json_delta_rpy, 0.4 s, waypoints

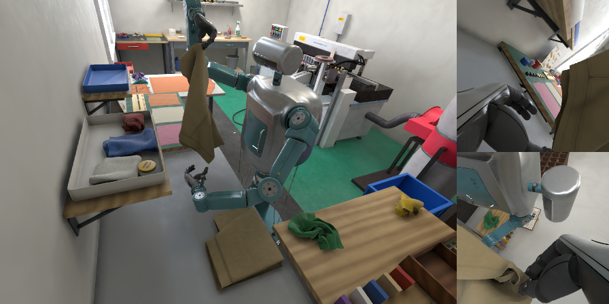R 377 -113 671, 49 67 -56, -82 58 -3, 0, tips 16 36 125, 21 50 126, 4 51 126. L 443 48 147, -67 -74 -2, -73 65 22, 59, tips 15 -10 125, 21 -84 125, 4 -84 125. Base. Camera 667 834 860, -35 -73 -59, -92 38 7

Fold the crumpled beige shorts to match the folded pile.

{"right": {"position": {"x": -0.3, "y": -0.1, "z": 0.6}, "rotation": {"roll": 0.1, "pitch": -0.1, "yaw": 0.0}, "thumb": {"thumb_x": 3.6, "thumb_y": 36.2, "thumb_z": -17.7}, "index": {"index_x": -2.4, "index_y": -23.7, "index_z": -12.1}, "middle": {"middle_x": 1.0, "middle_y": -12.3, "middle_z": -6.9}}, "left": {"position": {"x": -4.0, "y": -15.8, "z": -21.1}, "rotation": {"roll": 0.7, "pitch": 1.9, "yaw": -4.1}, "thumb": {"thumb_x": 0.2, "thumb_y": 0.2, "thumb_z": 0.0}, "middle": {"middle_x": 0.0, "middle_y": -0.5, "middle_z": 0.5}}, "base": {"forward": 0.2, "left": 0.0, "turn_left": 0.0}}
